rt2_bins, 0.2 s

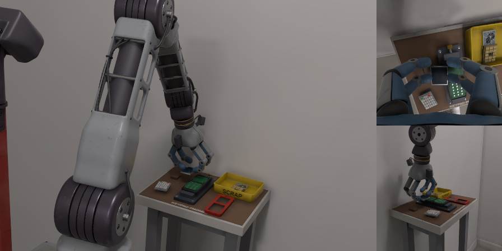R 848 38 45, 24 -15 -96, -15 -98 12, 26, tips 18 -21 130, 18 21 130, -18 22 131, -18 -23 132. Camera -424 -529 678, 85 40 -34, 45 -89 8

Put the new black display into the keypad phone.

0 126 112 128 140 128 146 202 128 128 128 128 128 128 128 128 128 128 128 128
